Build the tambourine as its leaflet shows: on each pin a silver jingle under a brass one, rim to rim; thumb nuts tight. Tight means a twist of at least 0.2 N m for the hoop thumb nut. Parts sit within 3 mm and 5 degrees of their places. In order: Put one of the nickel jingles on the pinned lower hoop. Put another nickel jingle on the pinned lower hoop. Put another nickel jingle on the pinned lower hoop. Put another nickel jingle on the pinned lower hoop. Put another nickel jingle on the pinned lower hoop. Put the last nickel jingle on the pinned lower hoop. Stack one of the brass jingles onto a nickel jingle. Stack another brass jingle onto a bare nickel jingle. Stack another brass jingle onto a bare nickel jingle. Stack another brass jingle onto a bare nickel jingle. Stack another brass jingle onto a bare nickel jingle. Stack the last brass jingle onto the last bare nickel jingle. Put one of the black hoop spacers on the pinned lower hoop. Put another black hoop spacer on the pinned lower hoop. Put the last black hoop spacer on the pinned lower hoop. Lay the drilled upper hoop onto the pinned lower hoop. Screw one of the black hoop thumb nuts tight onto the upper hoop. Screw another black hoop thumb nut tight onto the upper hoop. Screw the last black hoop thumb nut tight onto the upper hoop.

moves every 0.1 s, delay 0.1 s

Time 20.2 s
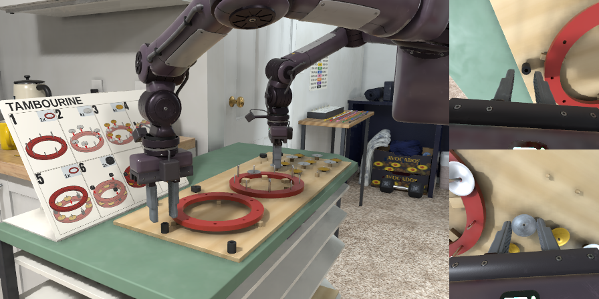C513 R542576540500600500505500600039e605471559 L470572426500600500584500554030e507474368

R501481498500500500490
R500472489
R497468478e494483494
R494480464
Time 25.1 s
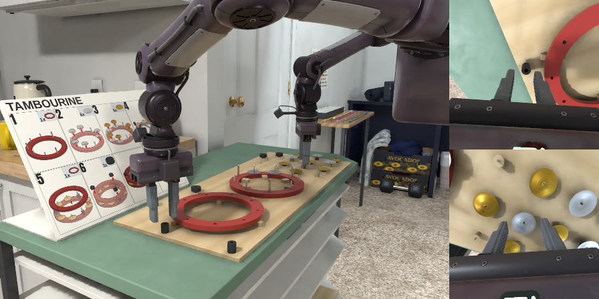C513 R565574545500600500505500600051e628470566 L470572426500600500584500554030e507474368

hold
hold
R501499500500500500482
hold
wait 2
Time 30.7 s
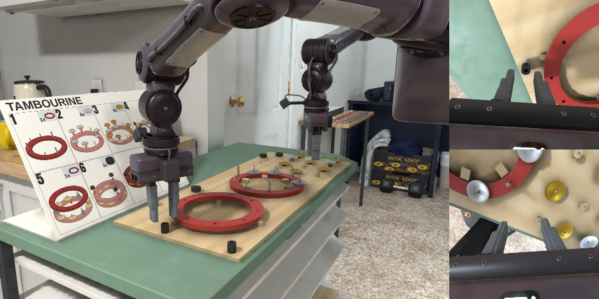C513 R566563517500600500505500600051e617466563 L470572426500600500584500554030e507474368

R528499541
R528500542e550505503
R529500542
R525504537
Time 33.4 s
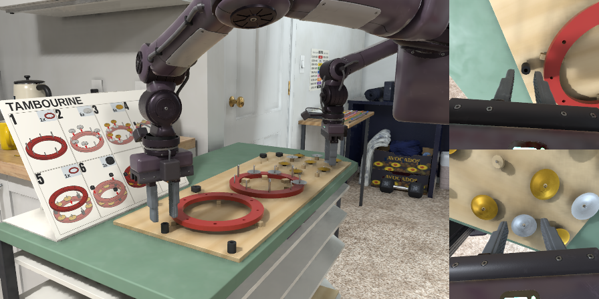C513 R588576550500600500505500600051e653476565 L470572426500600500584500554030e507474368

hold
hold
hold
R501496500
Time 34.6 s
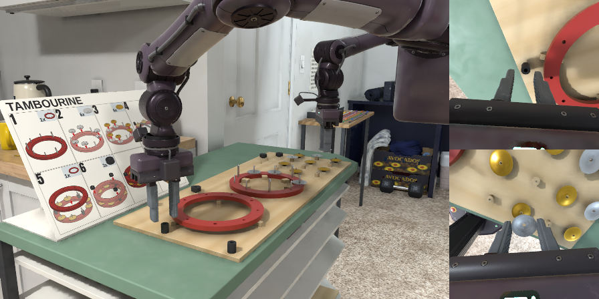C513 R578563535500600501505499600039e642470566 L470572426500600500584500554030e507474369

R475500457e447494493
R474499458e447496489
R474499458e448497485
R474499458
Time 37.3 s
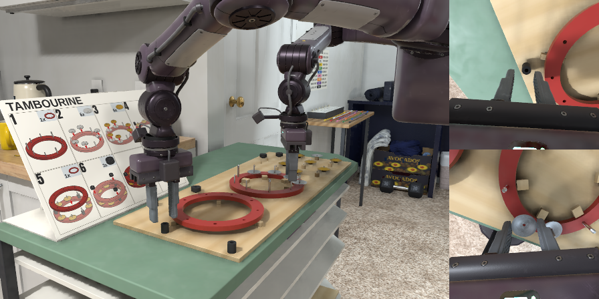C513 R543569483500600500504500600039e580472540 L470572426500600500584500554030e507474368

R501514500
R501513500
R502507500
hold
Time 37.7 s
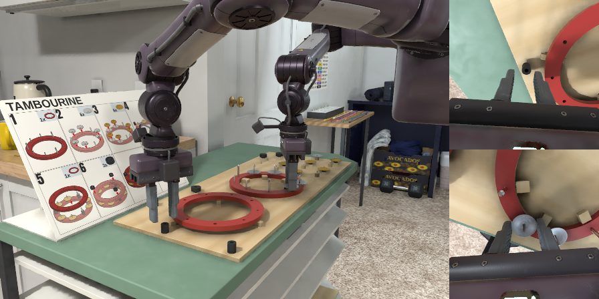C513 R543575483500600500504500600039e579475539 L470572426500600500584500554030e507474368

hold
R501500500500500500514
R501500500500500500512
hold
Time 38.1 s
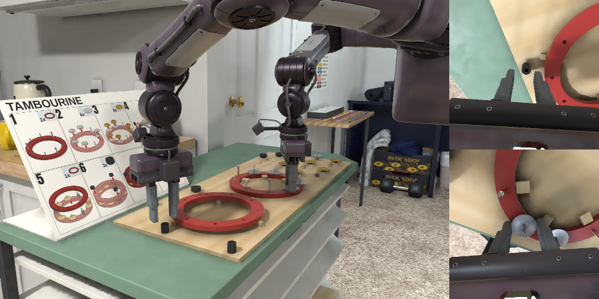C513 R543576483500600500504500600039e579476539 L470572426500600500584500554030e507474368

hold
hold
hold
R501494501
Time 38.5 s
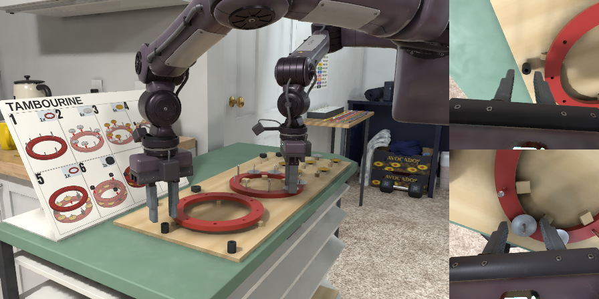C513 R543576483500600500504500600051e579476539 L470572426500600500584500554030e507474368

R501486501
R503477506e506483505
R505468515e513479512
R507472529e522484521
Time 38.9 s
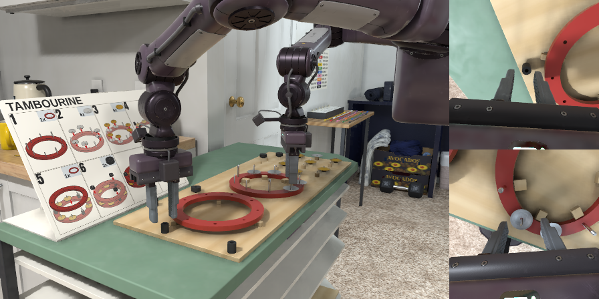C513 R543568485500600500504500600051e580472541 L470572426500600500584500554030e507474368

R509486543e529490526
R511497552e534495528
R512500554e536497526
R512500554e536498523
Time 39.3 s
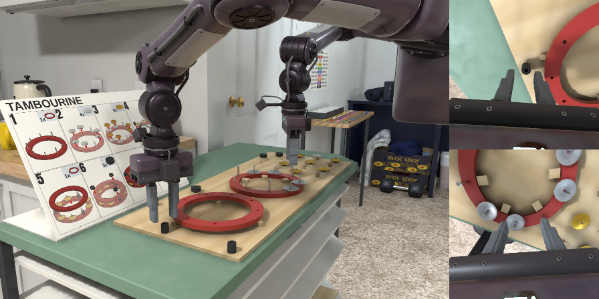C513 R547563504500600500504500600051e593467551 L470572426500600500584500554030e507474368

R511500553e534500519
R511499553e534499516
R512500553e534499514
R511500553e529499510
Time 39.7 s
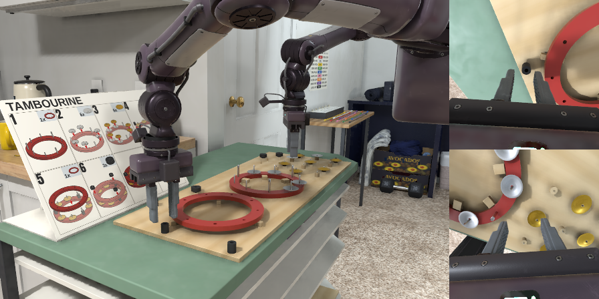C513 R552563528500600500504500600051e610466561 L470572426500600500584500554030e507474368

R511499554
R511499553
R511500553
R510503549
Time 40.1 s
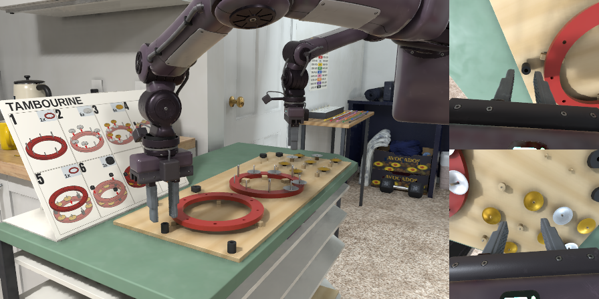C513 R557563551500600500504500600051e623466564 L470572426500600500584500554030e507474368

R510510543
R507516530e501505501
R503519515e495504500
R501515504
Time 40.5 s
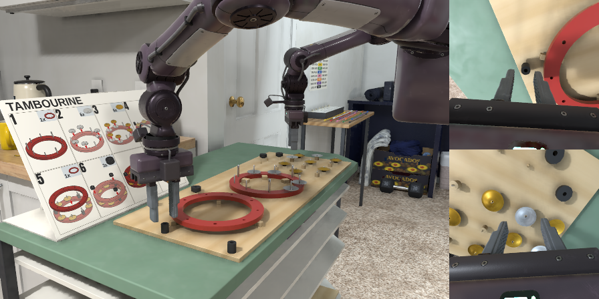C513 R560568568500600500504500600051e628468566 L470572426500600500584500554030e507474368

hold
hold
hold
hold
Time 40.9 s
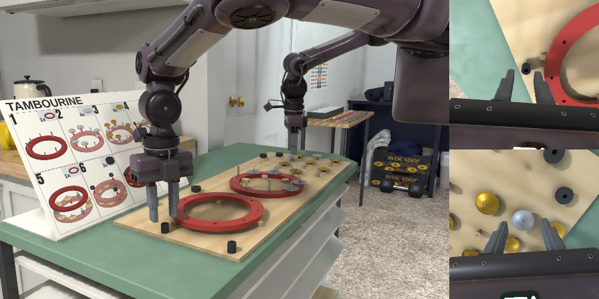C513 R560571568500600500504500600051e627469566 L470572426500600500584500554030e507474368

hold
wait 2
R501499498
hold
hold
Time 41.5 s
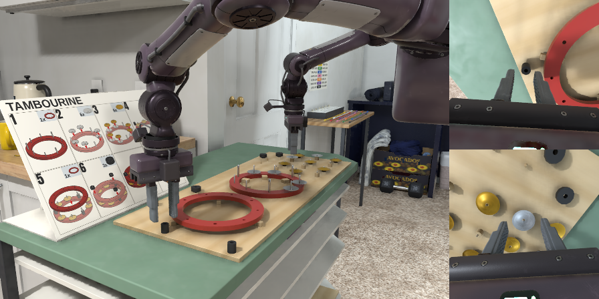C513 R560571568500600500504500600051e627469566 L470572426500600500584500554030e507474368

R501500500
hold
R501504500
R501509499
R501511499
R501510499
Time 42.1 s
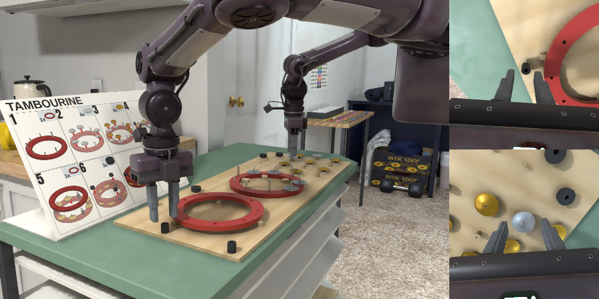C513 R560573568500600500504500600051e627470566 L470572426500600500584500554030e507474368

R501505499
hold
hold
R501499500500500501482
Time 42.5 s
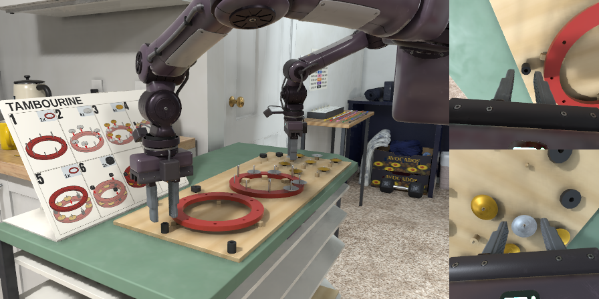C513 R560576568500600500504500600051e626472566 L470572426500600500584500554030e507474368

hold
R501500500500500500500
hold
hold
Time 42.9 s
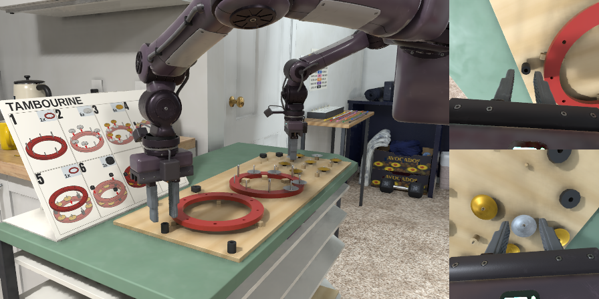C513 R560576568500600500504500600040e626472566 L470572426500600500584500554030e507474368

hold
R502498499
R502491499500500500490
R500483499
R497472493
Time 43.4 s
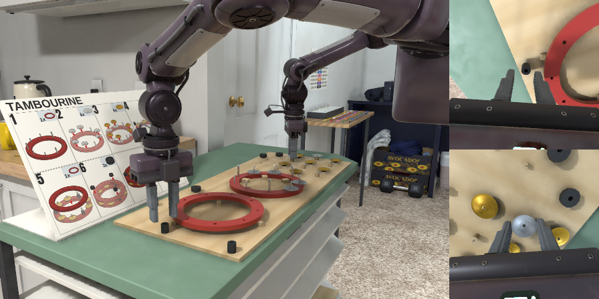C513 R560575568500600500504500600039e627471566 L470572426500600500584500554030e507474368

R494466485
R487476471e486488496
R480491459e473493494
R476498455e466498492
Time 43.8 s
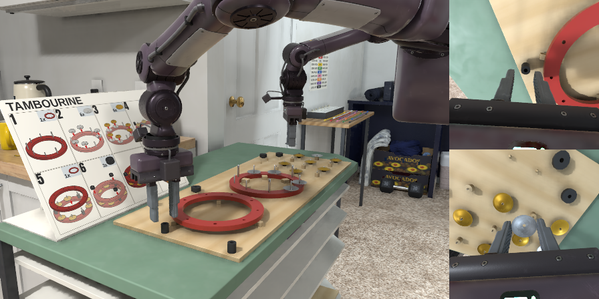C513 R557563561500600500505500600039e626467565 L470571426500600500584500554030e507474368

R476500454e464501490
R477500454e464501488
R478500454e464501486
R478499454e463502483
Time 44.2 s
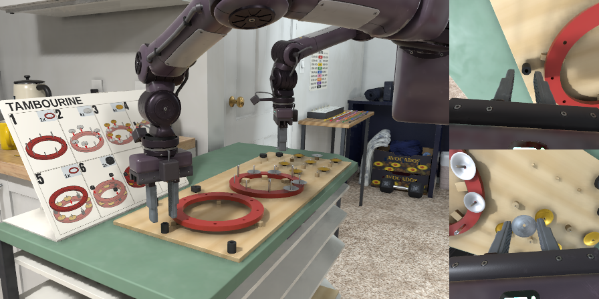C513 R545563541500600500504500600039e611466561 L470572426500600500584500554030e507474368

R478499454e464502481
R477499455
R477499455
R478500455
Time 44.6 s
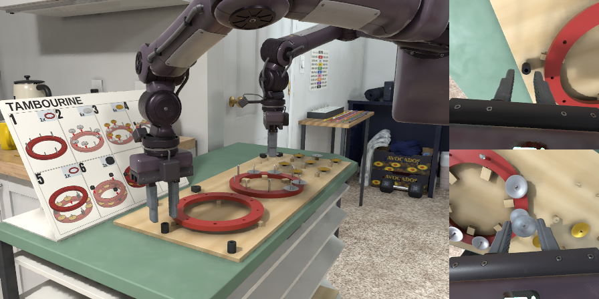C513 R534563521500600500504500600039e596466553 L470572426500600500584500554030e507474368

R478499455e466501469
R478499455e467492463
R477499456e469495461
R478502457e472505462
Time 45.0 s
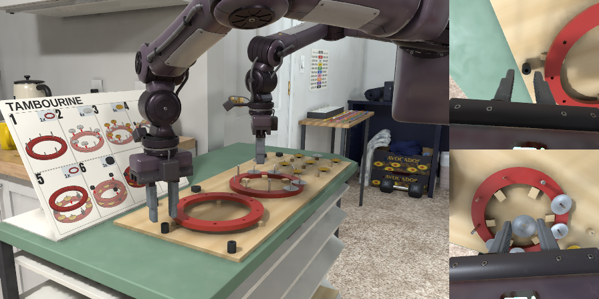C513 R524563501500600500504500600039e581466540 L470572426500600500584500554030e507474368

R481505461e477508465
R488510475
R496512489
R500508498
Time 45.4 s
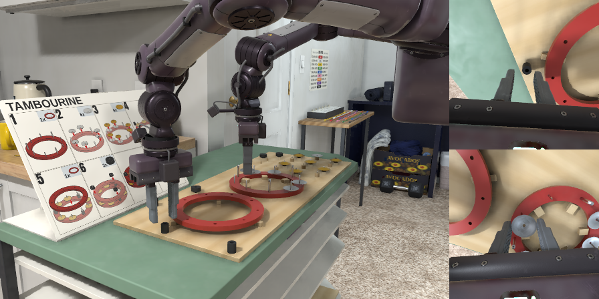C513 R515566485500600500504500600039e571468526 L470572426500600500584500554030e507474368

hold
hold
hold
R501502499
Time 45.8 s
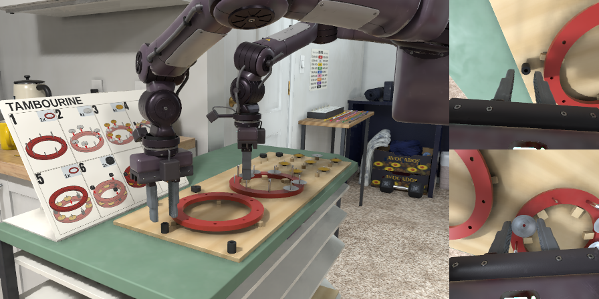C513 R514568484500600500504500600039e570470525 L470572426500600500584500554030e507474368

R501505500
R501509501
R501512501
R502514501
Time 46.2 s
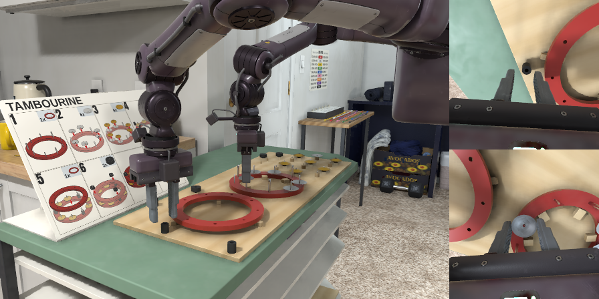C513 R514570484500600500504500600039e570471524 L470572426500600500584500554030e507474368

R502514500
R501508500
hold
hold
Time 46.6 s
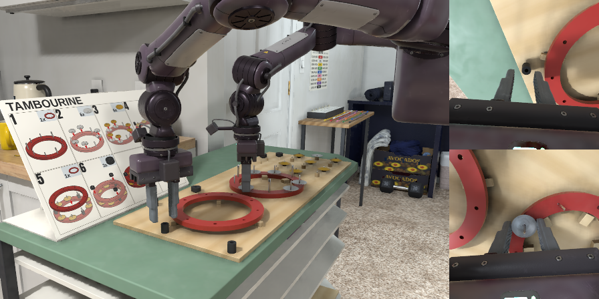C513 R514576484500600500504500600039e569475524 L470572426500600500584500554030e507474368

hold
hold
R502499501
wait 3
R502499500500500500514
R502499500500500500512
hold
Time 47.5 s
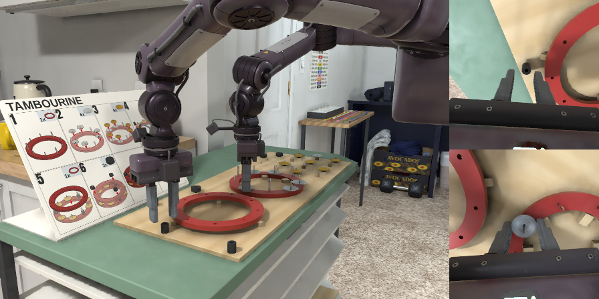C513 R514576484500600500504500600039e569475524 L470572426500600500584500554030e507474368

hold
hold
hold
R502495501
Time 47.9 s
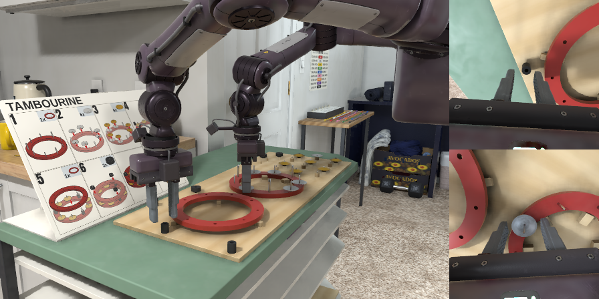C513 R514576484500600500504500600051e569475524 L470572426500600500584500554030e507474368

R502488501
R504478503
R508468508
R515470519e513481519
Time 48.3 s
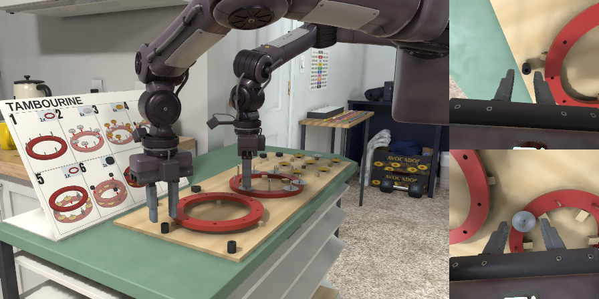C513 R515571485500600500504500600051e570472525 L470572426500600500584500554030e507474368

R525484532e520486529
R531496539e526492535
R532500541e528496534
R532500541e530498532
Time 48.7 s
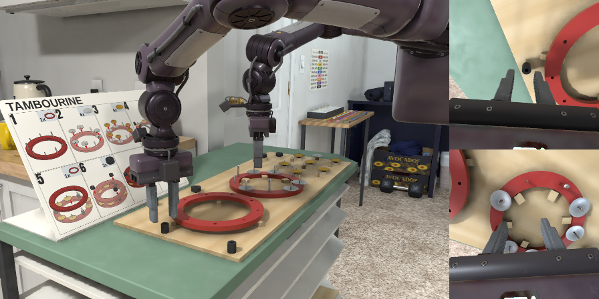C513 R524563497500600500504500600051e580465538 L470572426500600500584500554030e507474368

R532499540e532496529
R532499540
R532499540
R532500540
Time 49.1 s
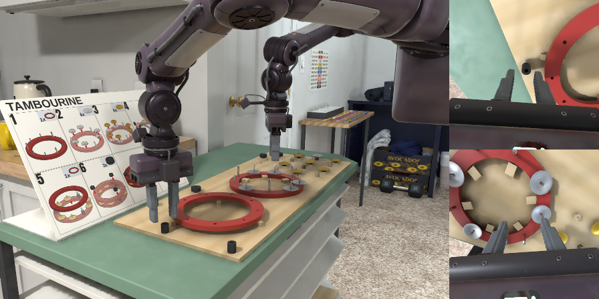C513 R538563514500600500504500600051e595464552 L470572426500600500584500554030e507474368

R531500541e539498520
R532500541e538499516
R532500540e539500514
R532500540e539501511
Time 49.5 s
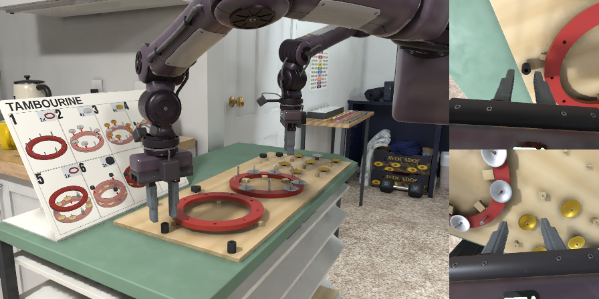C513 R552563532500600500504500600051e613463561 L470572426500600500584500554030e507474368

R531499540
R532499540
R532500540
R532500540
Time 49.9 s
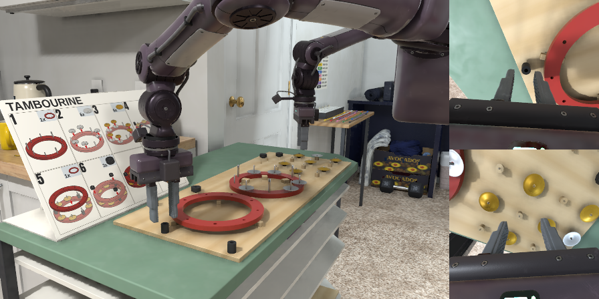C513 R565563550500600500504500600051e633465565 L470572426500600500584500554030e507474368

R531499540e531504499
R528504537
R523512530
R517517520e511515501
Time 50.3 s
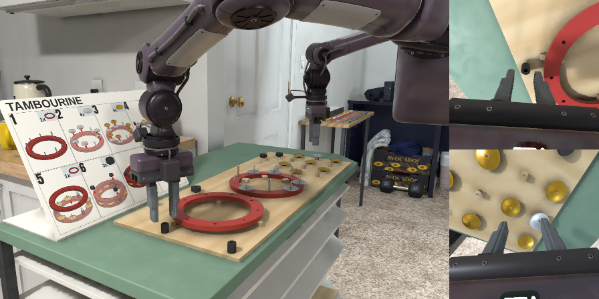C513 R579564567500600500504500600051e648468565 L470572426500600500584500554030e507474368

R509518509e501511501
R503514502
hold
hold
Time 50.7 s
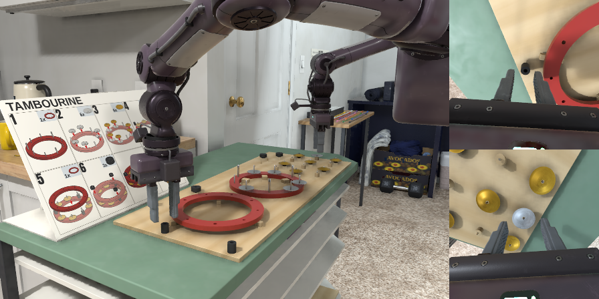C513 R583571573500600500504500600051e651472565 L470572426500600500584500554030e507474368

hold
hold
hold
hold
R500500499
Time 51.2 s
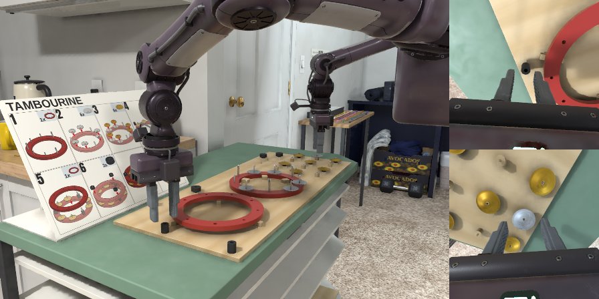C513 R583571573500600500504500600051e651472565 L470572426500600500584500554030e507474368

R500500498
hold
R501499499
hold
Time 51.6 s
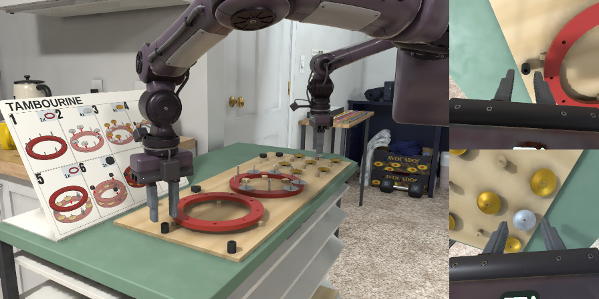C513 R583571573500600500504500600051e651472565 L470572426500600500584500554030e507474368

R501500500
R501504500
R501508499
R500510499e496506502
R500509500e497507502
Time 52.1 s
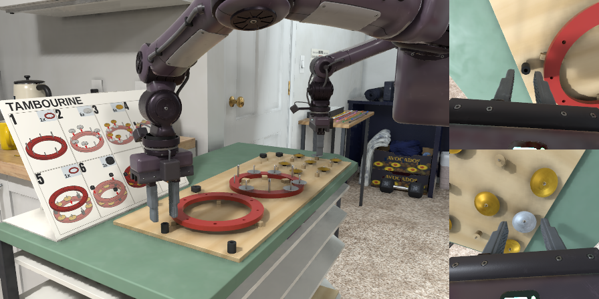C513 R583574573500600500504500600051e650473565 L470572426500600500584500554030e507474368

R502506500
hold
hold
R500499499500500500482
hold
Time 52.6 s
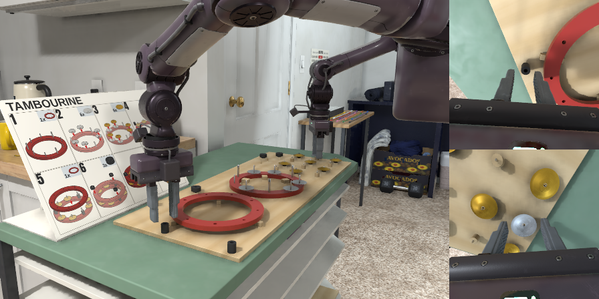C513 R583576573500600500504500600051e650475566 L470572426500600500584500554030e507473369

hold
hold
hold
hold
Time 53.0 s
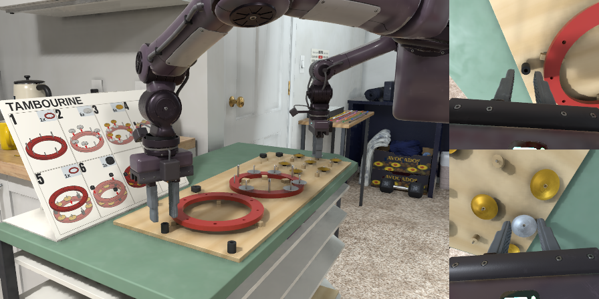C513 R583576573500600500504500600039e649475566 L470572426500600500584500554030e507473369

R501498499
R501491499
R500482499500500500490
R496472494
R490466488
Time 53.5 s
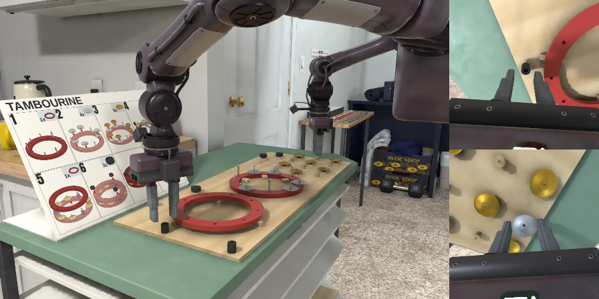C513 R583572573500600500504500600039e650474565 L470572426500600500584500554030e507473369

R479476477
R469491467500500500500e466490503
R464499463e457490501
R464499463e456493499
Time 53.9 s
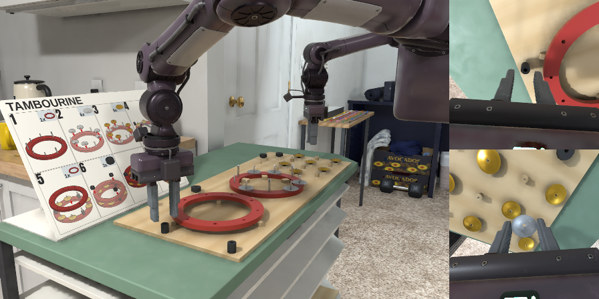C513 R574563563500600500504500600039e643470566 L470571426500600500584500554030e507473369

R465499462e457495497
R466499462e455497494
R466500463e455497491
R465500463
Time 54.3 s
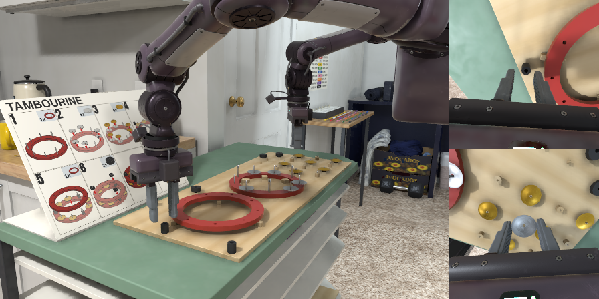C513 R557563547500600500504500600039e624468565 L470572426500600500584500554030e507474368

R465499463
R465499463
R466499463
R466499463e457496473
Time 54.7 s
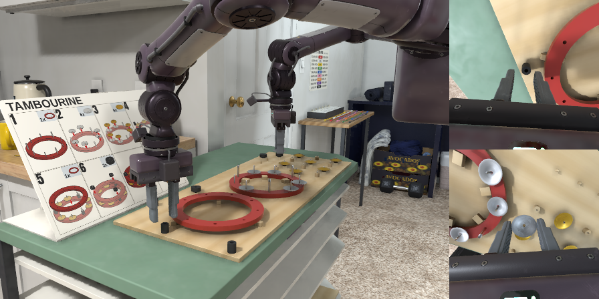C513 R541563531500600500505500600039e605468559 L470572426500600500584500554030e507474368

R466499464e458490468
R466499464e461496467
R466499464e464503466
R466500464
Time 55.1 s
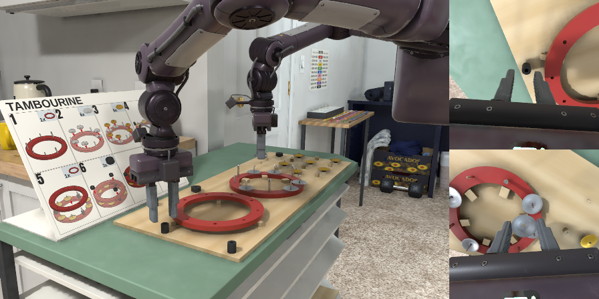C513 R525563515500600500504500600039e587466546 L470572426500600500584500554030e507474368

R467502466
R471505469
R482509479
R492512491
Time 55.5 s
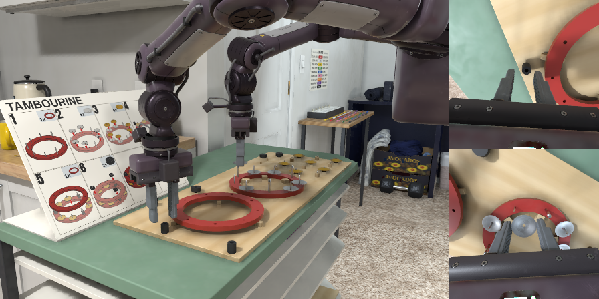C513 R510564500501600500504500600039e573469530 L470572426500600500584500554030e507474368

R499508499
hold
hold
hold
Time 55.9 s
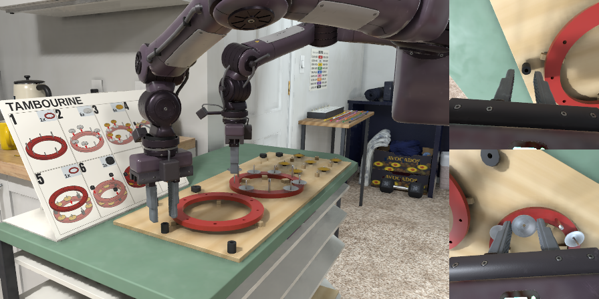C513 R507568498500600500504500600039e571472527 L470572426500600500584500554030e507474368

hold
hold
hold
hold
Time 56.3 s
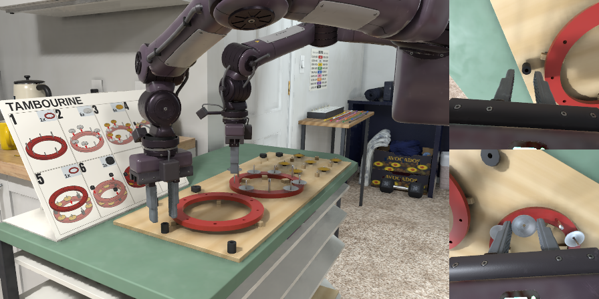C513 R507568498500600500504500600039e571472527 L470572426500600500584500554030e507474368

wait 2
R502502501
R502506501
R502510500
R502513500
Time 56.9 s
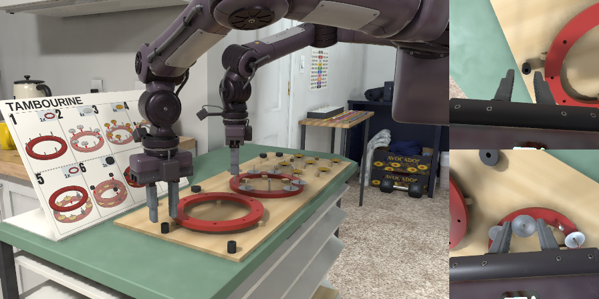C513 R507569498500600500504500600039e571473527 L470572426500600500584500554030e507474368

R502514500
R502513500
R501507500
R501502500
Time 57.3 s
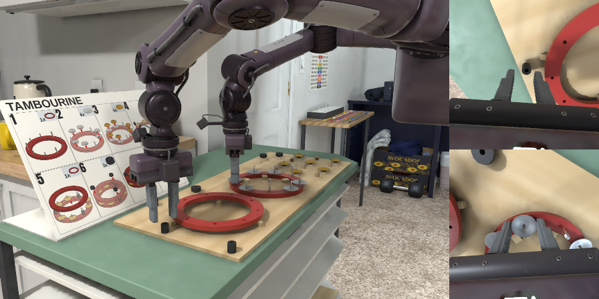C513 R508575498500600500504500600039e570477526 L470572426500600500584500554030e507474368

hold
hold
R502499500500500500515
R502499500500500500512
hold
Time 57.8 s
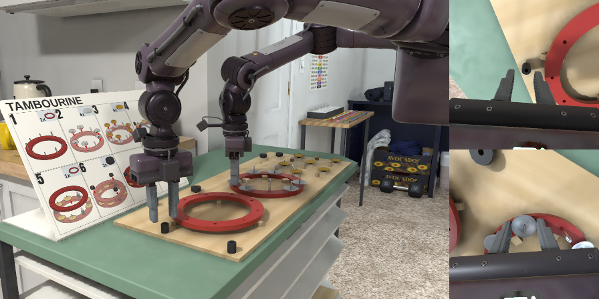C513 R507576498500600500504500600039e570477526 L470572426500600500584500554030e507474368

hold
R502498501
R502490501e499492497
R503481501
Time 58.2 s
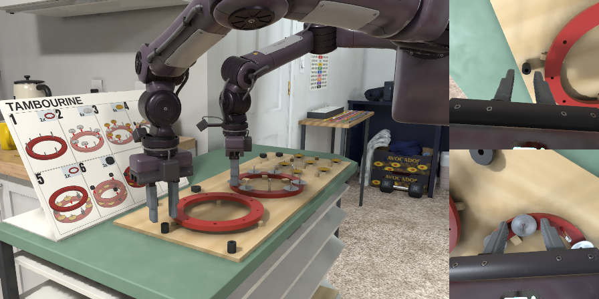C513 R508575498500600500504500600051e570477526 L470572426500600500584500554030e507474368

R510471506
R520467512
R531477522
R541492529
